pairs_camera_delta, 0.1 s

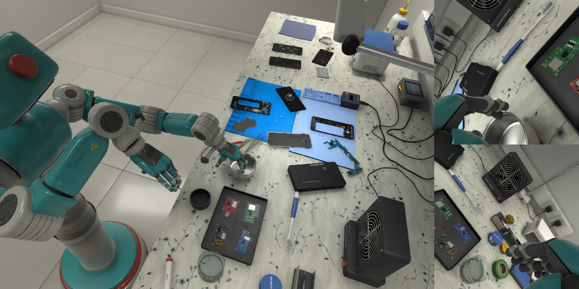R -116 66 577, -5 66 75, 94 27 -18, 63, tips 10 -8 81, 14 69 82, 3 70 83, -8 70 80, -19 69 68. L 39 67 824, -4 66 75, -99 -15 7, 63, tips 10 8 81, 16 -69 82, 4 -70 83, -7 -26 44, -14 -26 40. Camera 740, 4 -66 -75

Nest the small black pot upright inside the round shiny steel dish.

R: position x=+0 y=+0 z=+0 rotation rx=+0.1 ry=+0.1 rz=+0.0 | L: position x=-34 y=+22 z=-19 rotation rx=+0.0 ry=-0.4 rz=-0.3 thumb thumb_x=+0 thumb_y=+0 thumb_z=+0 index index_x=+0 index_y=+0 index_z=+0 middle middle_x=-1 middle_y=+0 middle_z=+0 ring ring_x=+0 ring_y=+0 ring_z=+0 little little_x=+0 little_y=+0 little_z=+0
